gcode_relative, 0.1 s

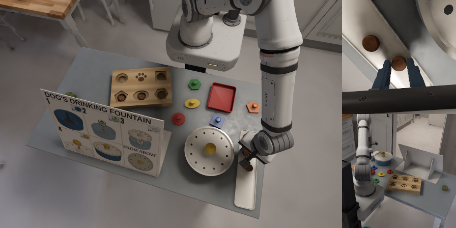R 532 326 30, -1 0 -100, -47 -88 0, 27. Base. Camera 720 103 761, -34 -14 -93, -28 96 -5

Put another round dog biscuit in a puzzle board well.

G91 G1 X-6.0 Y-5.5 Z11.5 A0.0 B0.0 C0.0 S26.0
